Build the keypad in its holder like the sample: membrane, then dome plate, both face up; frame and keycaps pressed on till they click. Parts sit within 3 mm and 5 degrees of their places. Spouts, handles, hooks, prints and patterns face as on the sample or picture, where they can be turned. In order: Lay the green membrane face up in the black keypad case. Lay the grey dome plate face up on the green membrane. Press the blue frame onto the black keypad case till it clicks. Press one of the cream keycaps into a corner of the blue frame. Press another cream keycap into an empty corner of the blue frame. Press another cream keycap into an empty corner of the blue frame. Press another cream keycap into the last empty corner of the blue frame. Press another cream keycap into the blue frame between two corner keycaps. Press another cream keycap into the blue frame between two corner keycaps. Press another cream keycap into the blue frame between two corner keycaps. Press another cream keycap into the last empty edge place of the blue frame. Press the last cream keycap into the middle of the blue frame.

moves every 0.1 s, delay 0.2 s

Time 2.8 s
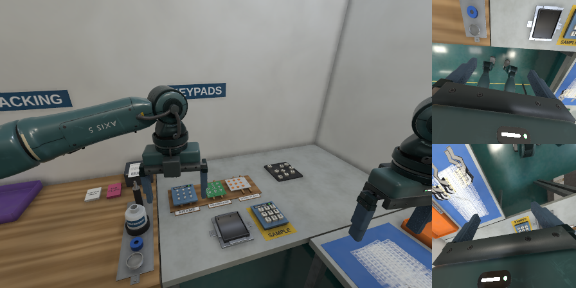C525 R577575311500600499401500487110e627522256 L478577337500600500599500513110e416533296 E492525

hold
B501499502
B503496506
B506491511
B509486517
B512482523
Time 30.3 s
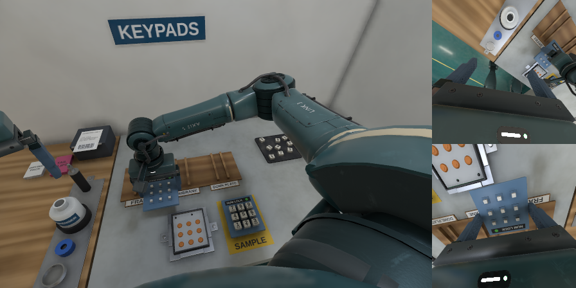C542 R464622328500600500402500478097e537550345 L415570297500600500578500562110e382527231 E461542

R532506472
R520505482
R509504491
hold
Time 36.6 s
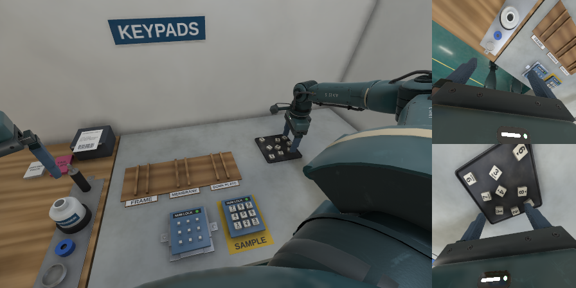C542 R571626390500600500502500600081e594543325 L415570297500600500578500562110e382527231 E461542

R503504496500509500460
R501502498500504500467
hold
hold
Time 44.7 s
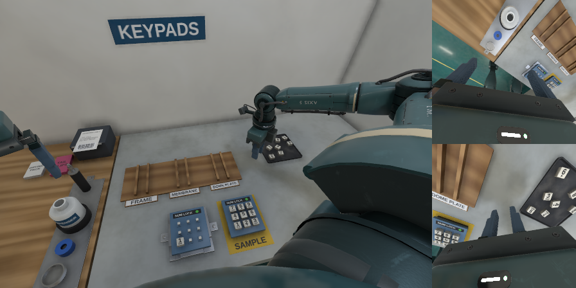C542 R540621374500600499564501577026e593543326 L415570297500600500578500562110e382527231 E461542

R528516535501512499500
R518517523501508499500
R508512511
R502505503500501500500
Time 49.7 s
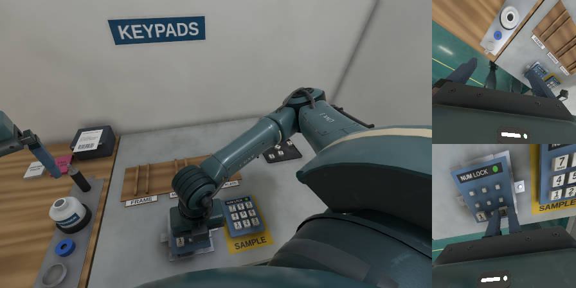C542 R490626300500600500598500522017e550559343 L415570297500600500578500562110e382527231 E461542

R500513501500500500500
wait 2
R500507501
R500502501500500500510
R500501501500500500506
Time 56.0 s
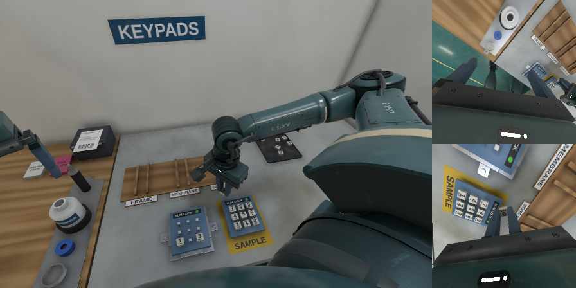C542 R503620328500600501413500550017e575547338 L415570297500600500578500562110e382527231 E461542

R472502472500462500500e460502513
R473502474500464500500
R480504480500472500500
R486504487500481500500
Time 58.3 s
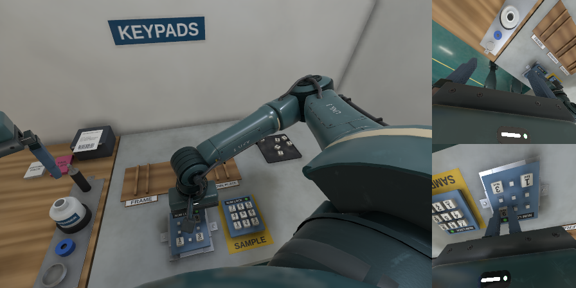C541 R487626313500600501403500478017e552552345 L415570297500600500578500562110e382527231 E461542

hold
hold
R500499500
R500494500
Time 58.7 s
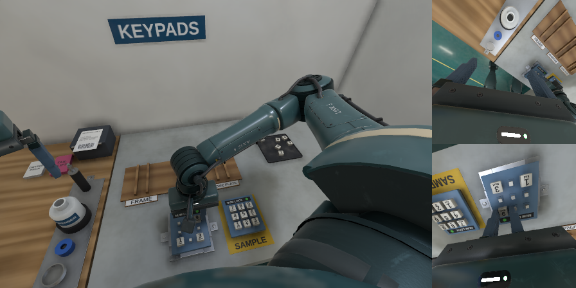C542 R487626313500600500403500478023e552552344 L415570297500600500578500562110e382527231 E461542

R502489501
R507489507500501500503
R515492514500502500500
R528495526499503500500
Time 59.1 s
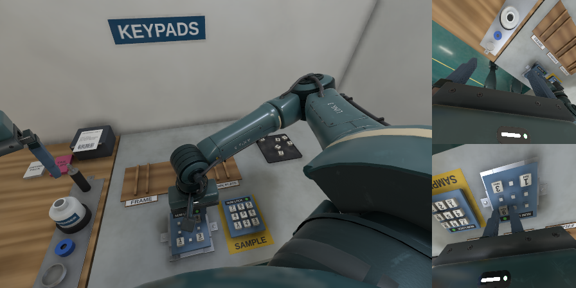C542 R488623313500600501403500478024e555550344 L415570297500600500578500562110e382527231 E461542

R539496536500503500500
R545497541500504500500
R546498542500504500500
R546499543500504500500
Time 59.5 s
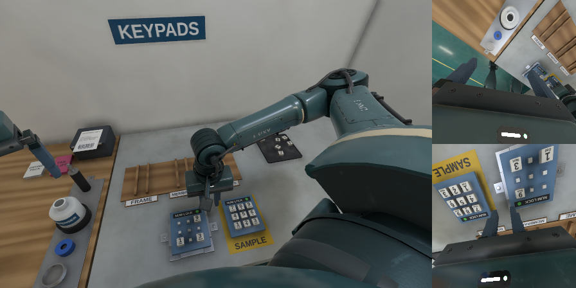C542 R501621325500600500402500482026e575546338 L415570297500600500578500562110e382527231 E461542

R547500544500504500500
R547500543500504499500
R547500542501504499500
R548500544501504499500
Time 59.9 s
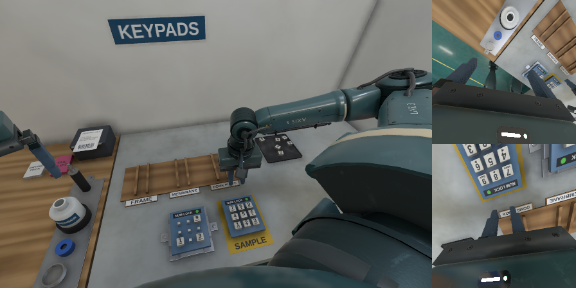C542 R520620344499600499401499488026e592543327 L415570297500600500578500562110e382527231 E461542

R547501543500504500500
R547502543500504500500
R546504543500504500500
R546507543501504499500
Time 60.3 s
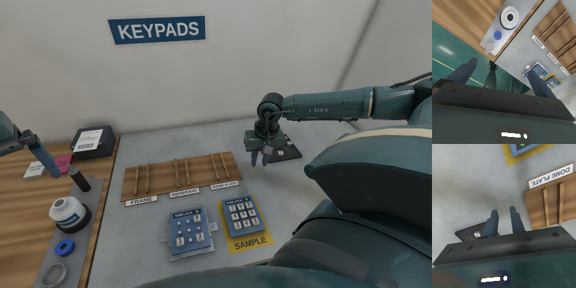C542 R540621362499600499400499494026e599541320 L415570297500600500578500562110e382527231 E461542

R542511539501503499500
R533515530500503499500
R521517520
R510512509
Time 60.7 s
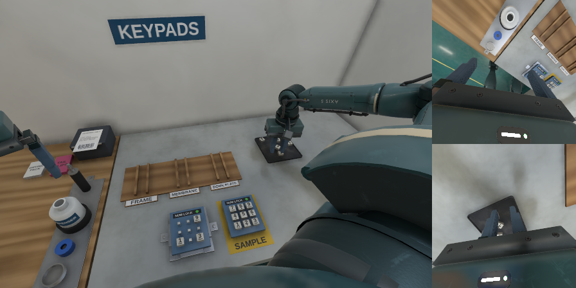C542 R557623377500600500400500499026e599541321 L415570297500600500578500562110e382527231 E461542

R503504502501500500500
hold
R500500500
R499501500
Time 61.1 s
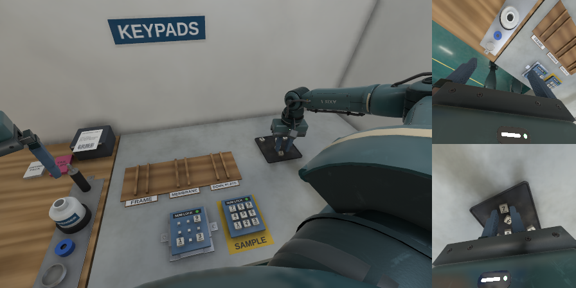C542 R563628383500600500400500501026e597542323 L415570297500600500578500562110e382527231 E461542

R499505501
R499510501500499500500
R499511501
R500508500500500500483
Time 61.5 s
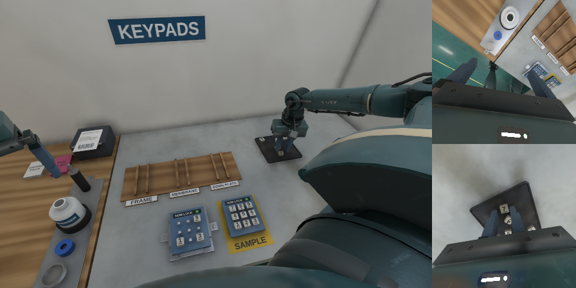C542 R563629383500600500400500501026e596543323 L415570297500600500578500562110e382527231 E461542

R500505500
hold
R500501500
R500500500
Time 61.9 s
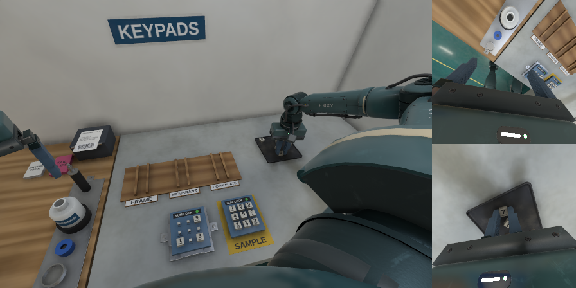C542 R562632383500600500400500500018e595543324 L415570297500600500578500562110e382527231 E461542

R500494500
R499487499500501500500
R494481494500506500500
R486479488500513500500
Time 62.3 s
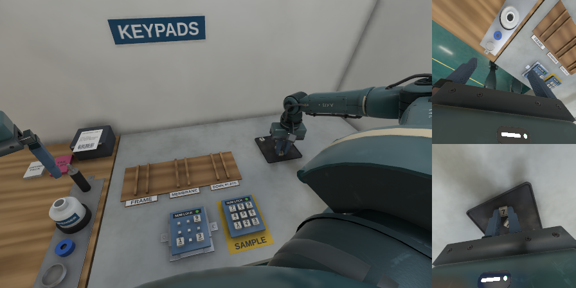C542 R562630383500600500400500500017e596543323 L415570297500600500578500562110e382527231 E461542

R475482478500524500500
R464486470500533501500
R459491465500539501500
R457494463499541501500
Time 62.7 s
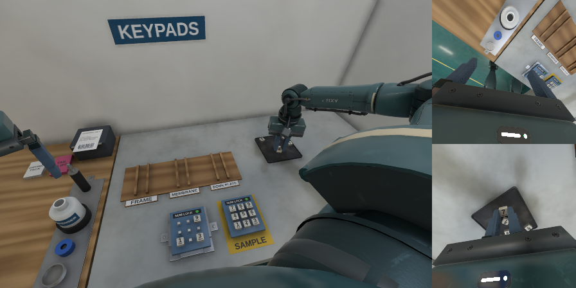C542 R555623376500600500403500526017e599541320 L415570297500600500578500562110e382527231 E461542

R457498463499541500500
R457500463500542500500
R458501463500542501500
R457500463500542501500
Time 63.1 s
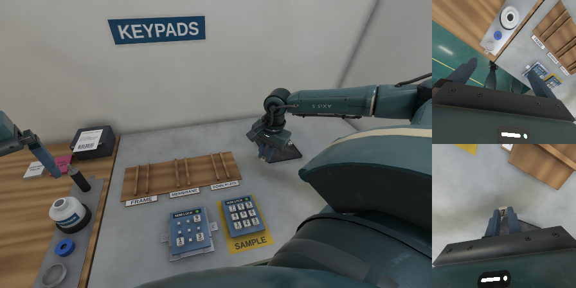C542 R537620360501600500434500575017e596542323 L415570297500600500578500562110e382527231 E461542

R457500463500542501500
R457500463500542501500e475507520
R457500463499543501500e468507522
R458500464499542501500e464508522
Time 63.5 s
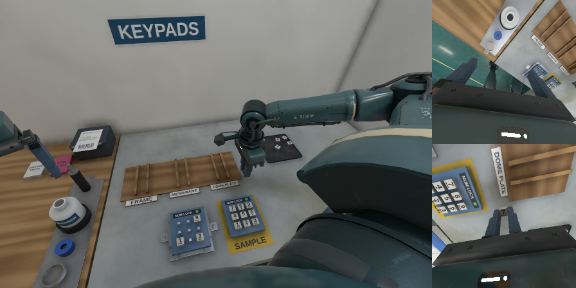C542 R519620344500600500489500599017e588545330 L415570297500600500578500562110e382527231 E461542

R457500463500542501500e460512521
R456500462500542500500
R457501463499542500500
R457502463499543501500
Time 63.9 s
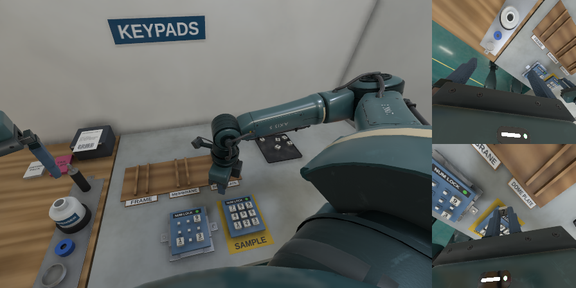C542 R503620331500600500541500591017e576548337 L415570297500600500578500562110e382527231 E461542

R459502464500541501500
R461503465500539500500e447517505 L500500500
R471503474500530500500
R481503484500520501500
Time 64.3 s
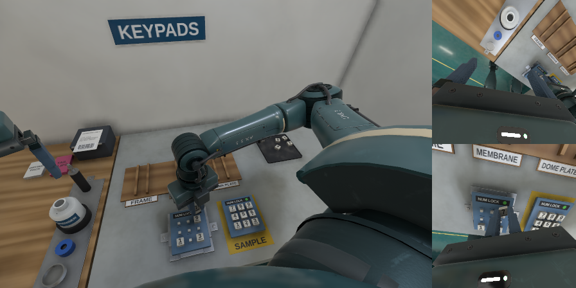C542 R485621315500600500586500552017e554557343 L415570297500600500578500562110e382527231 E461542

R491502492500510501500
R497501498
hold
hold
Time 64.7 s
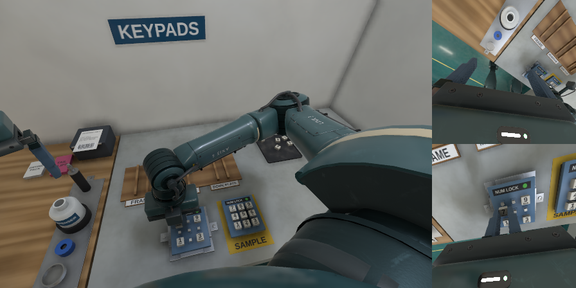C542 R476622307500600500597500522017e541561343 L415570297500600500578500562110e382527231 E461542

R499502505
R498503509
R499504508
R500504503
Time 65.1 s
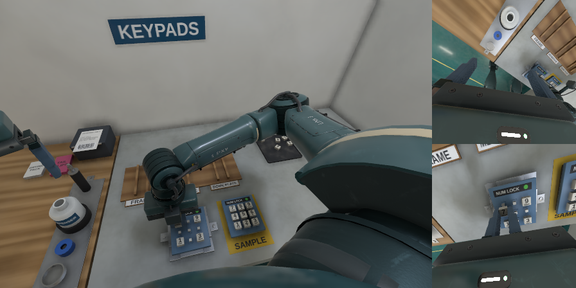C542 R475623309500600500597500522017e542561343 L415570297500600500578500562110e382527231 E461542

R500505500
R500506499
R500507500
R500508500
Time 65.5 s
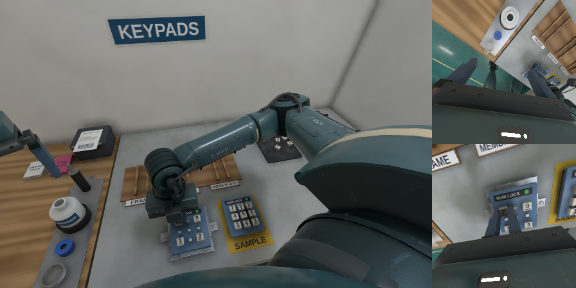C542 R475625310500600500597500522017e542562343 L415570297500600500578500562110e382527231 E461542

R500509500
R500512500
R500513500
hold
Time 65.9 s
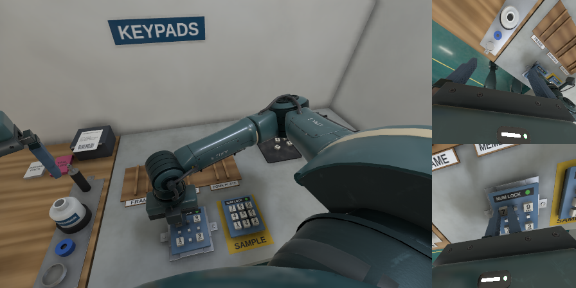C541 R475626310499600501597500522017e542562343 L415570297500600500578500562110e382527231 E461542

hold
R500507500
R500502500499500500510
R500500500499500500506
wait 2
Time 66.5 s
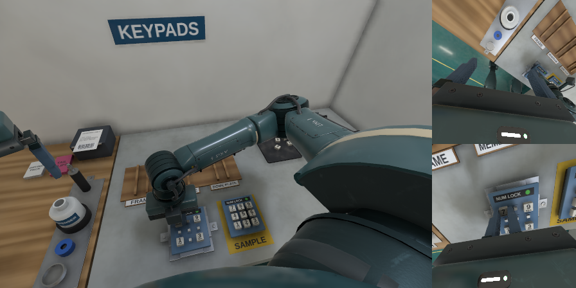C542 R475626310500600500597500522023e542562343 L415570297500600500578500562110e382527231 E461542

R500499500
R500494500
R501489502
R507489507500504500500
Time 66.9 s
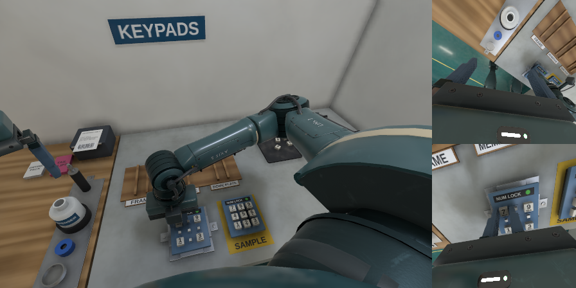C542 R475626310500600500597500522023e542562343 L415570297500600500578500562110e382527231 E461542

R514492514500509500503
R526495527500516500500
R536496538500522500500e548485496
R542497543500525500500
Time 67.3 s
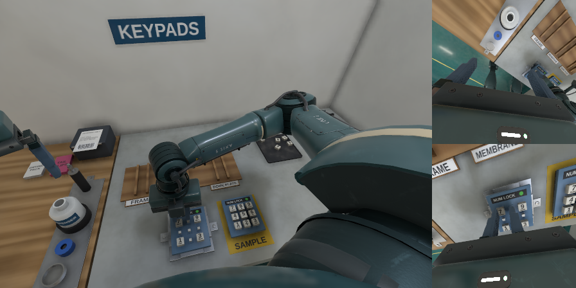C542 R479621314500600500599501513026e551559343 L415570297500600500578500562110e382527231 E461542

R544498545500526500500
R544500545500527499500
R544500546500527499500
R544500546500527500500
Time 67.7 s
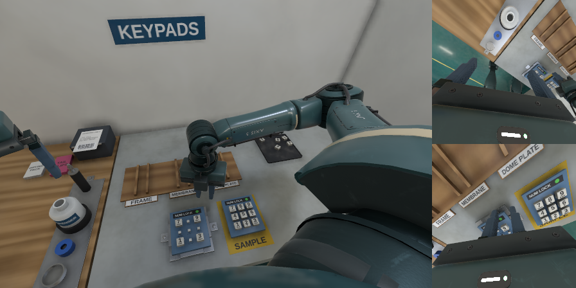C542 R497620332499600500597500477026e573553338 L415570297500600500578500562110e382527231 E461542

R544500546501527500500
R544500545500527500500
R544500546500527500500
R544500545500526499500
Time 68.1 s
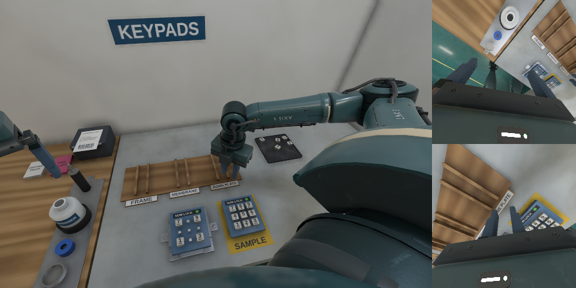C542 R515621352500600500580500440026e587548331 L415570297500600500578500562110e382527231 E461542

R544500545501526499500
R544500545501526500500
R544500545500527500500
R544501545500527500500
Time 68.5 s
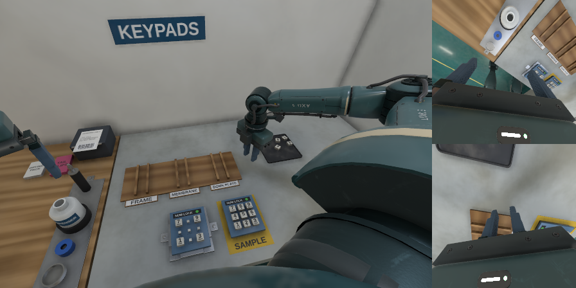C542 R534621371500600500551500414026e592545327 L415570297500600500578500562110e382527231 E461542

R543504545501526500500
R543507544501526499500e488504510
R540511541500525499500e482507513
R530515532501519500500e482509513
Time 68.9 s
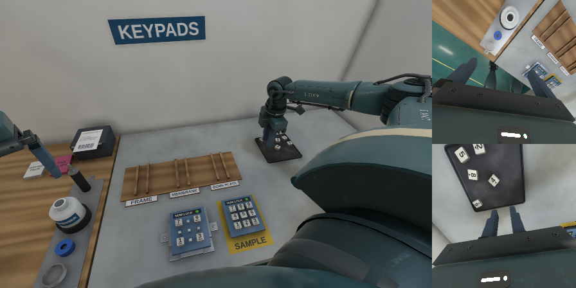C542 R552622390499600500515500401026e589547329 L415570297500600500578500562110e382527231 E461542

R520518520501512500500
R510512510
hold
R500500501500500499500
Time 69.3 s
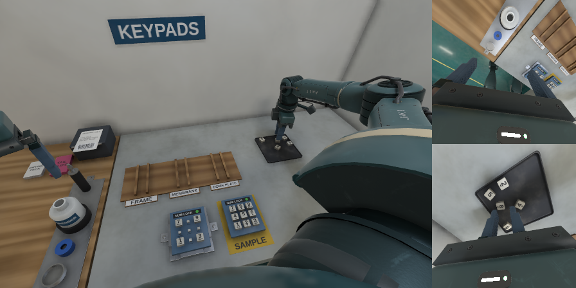C542 R564628402499600500490500401026e583550333 L415570297500600500578500562110e382527231 E461542

R500500500
hold
R500501500
R499505500
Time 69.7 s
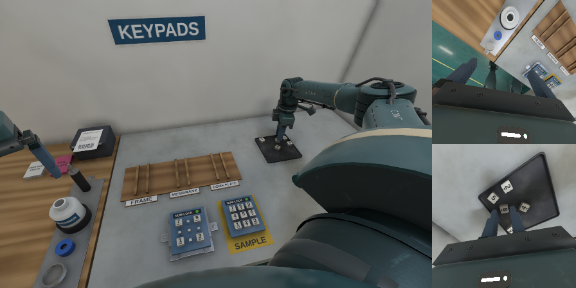C542 R564628402500600500489500401026e583550333 L415570297500600500578500562110e382527231 E461542

R498509500500501500500
R499510500
R500508500500500500483
R500505500
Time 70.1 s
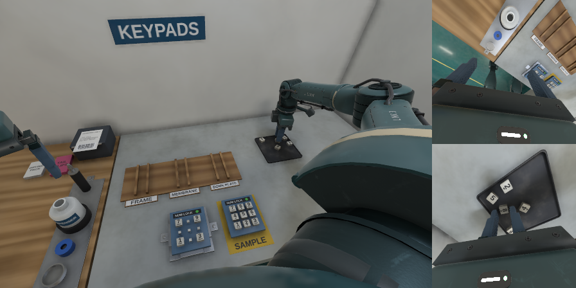C542 R564630402500600500489500401026e582551333 L415570297500600500578500562110e382527231 E461542

hold
hold
R500500500
R500494500
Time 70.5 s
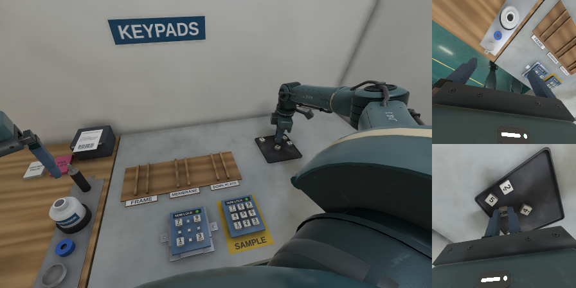C542 R564632402500600500489500401017e581552334 L415570297500600500578500562110e382527231 E461542

R499487499
R495481495500495500500
R489479489500487500500
R480482479500476500500
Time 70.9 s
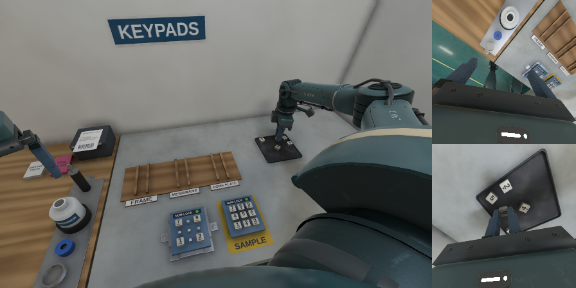C542 R563627401500600500492500400017e584550333 L415570297500600500578500562110e382527231 E461542

R472485470500467500500
R468491464499462500500
R467495463499460500500
R466498463499459500500
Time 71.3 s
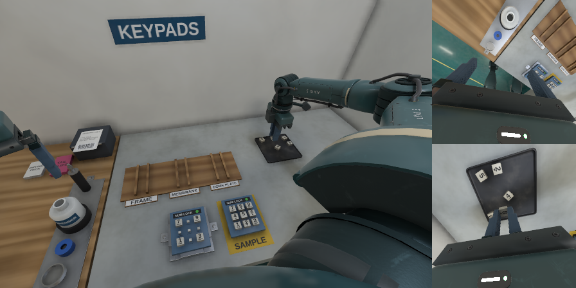C542 R552621390500600500535500406017e590546328 L415570297500600500578500562110e382527231 E461542

R466499464499459501500
R466500463499459501500
R466501463500460500500
R465501463500459500500
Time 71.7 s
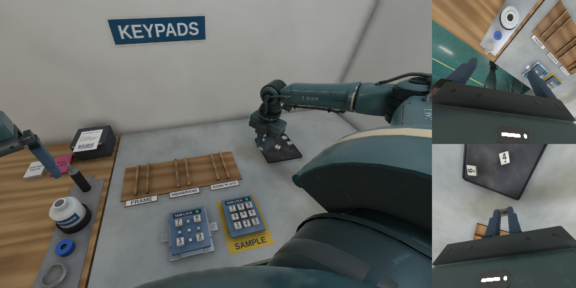C542 R540620376500600500578500437017e593545326 L415570297500600500578500562110e382527231 E461542

R466500463499460500500
R466500463499460500500
R466500463500460500500e487503510
R466500464500459500500
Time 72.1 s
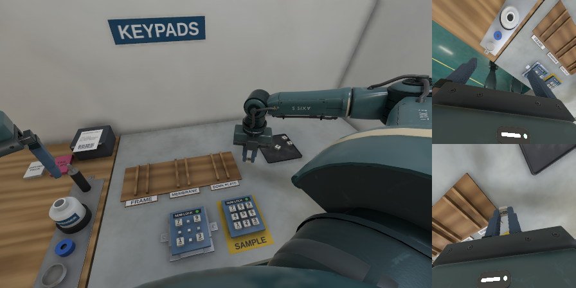C542 R524620358500600500600500499017e590546328 L415570297500600500578500562110e382527231 E461542

R466500464500459500500
R467501463499461500500
R467501463499460500500
R466500463500459500500
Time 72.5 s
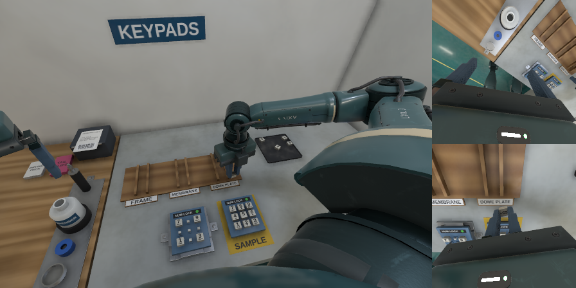C542 R510620343500600500583500556017e583549333 L415570297500600500578500562110e382527231 E461542

R466500463500459500500
R466500463500460500500e462508515
R466501463500460500500
R467502465500461500500
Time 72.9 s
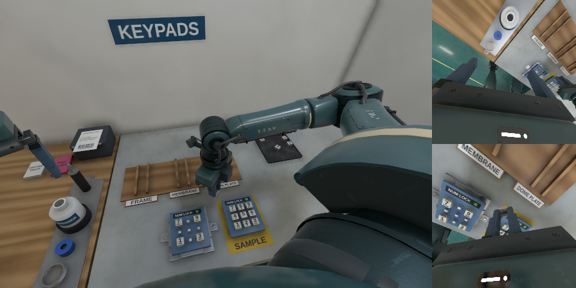C542 R495620327500600500536500593017e568554340 L415570297500600500578500562110e382527231 E461542

R469503466500463500500
R476503474500472500500
R485503483499482500500
R493502492499491500500
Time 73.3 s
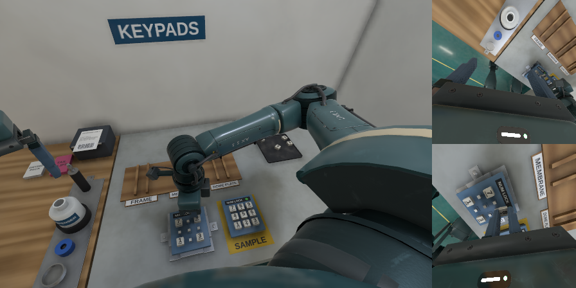C542 R484621314500600501489499599017e555557343 L415570297500600500578500562110e382527231 E461542

hold
hold
hold
R500504500
R501508500
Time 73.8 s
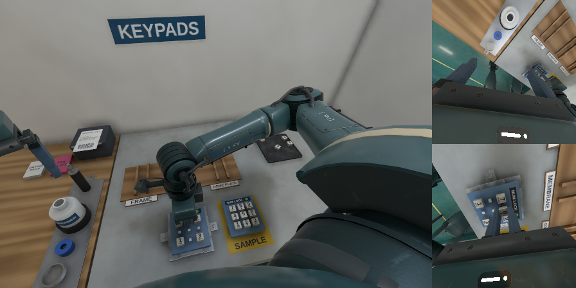C542 R481622311500600500478500597017e549558344 L415570297500600500578500562110e382527231 E461542

R501508500
R500507501
R500507500
R500508500
